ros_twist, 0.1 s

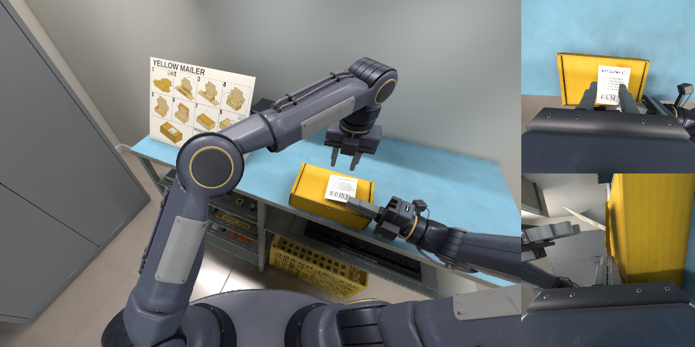R 344 -244 82, 57 81 -9, -5 -7 -100, 0. L 425 -223 148, 6 -12 -99, -39 -92 9, 38. Base. Head 0 49. Camera 50 -2 535, 66 0 -75, 0 -100 0

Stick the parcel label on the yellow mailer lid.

right_twist: {linear: {x: 0.000, y: 0.000, z: 0.000}, angular: {x: 0.00, y: 0.00, z: 0.00}}
right_gripper: {position: 0.003}
left_twist: {linear: {x: -0.001, y: -0.022, z: -0.169}, angular: {x: 0.00, y: 0.00, z: 0.00}}
left_gripper: {position: 0.038}
cmd_vel: {linear: {x: 0.000, y: 0.000}, angular: {z: 0.00}}
head: {pan: 0.00, tilt: 0.00}
